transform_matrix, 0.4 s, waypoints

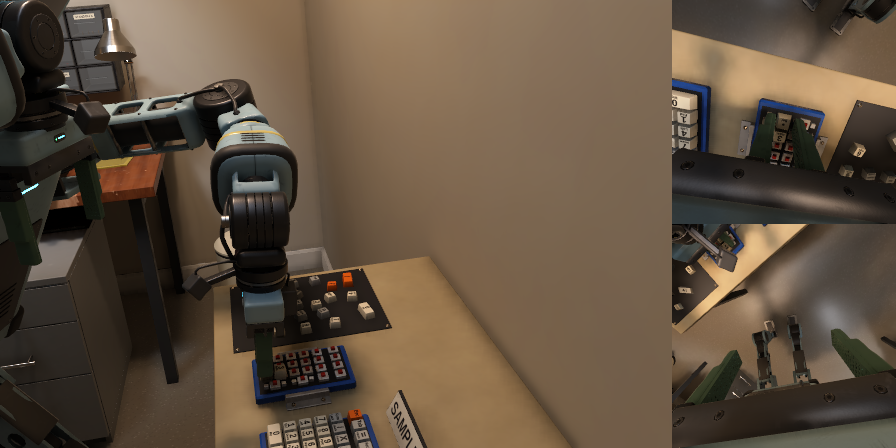R 351 -101 282, 0 0 -100, 0 -100 0, 110. L 525 4 43, -7 -4 -100, -39 92 -1, 22. Base. Camera 802 -652 546, -22 89 -40, 98 21 -6
right matrix: 1.000 0.000 0.000 0.351 0.000 -1.000 0.000 -0.101 0.000 0.000 -1.000 0.282; gripper: 0.110
left matrix: -0.918 -0.389 -0.074 0.525 -0.387 0.921 -0.038 0.004 0.083 -0.006 -0.997 0.043; gripper: 0.022
base: 0.000 0.000 0.000

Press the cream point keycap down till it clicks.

left matrix: -0.922 -0.387 0.003 0.527 -0.387 0.922 -0.006 0.004 -0.001 -0.007 -1.000 0.046
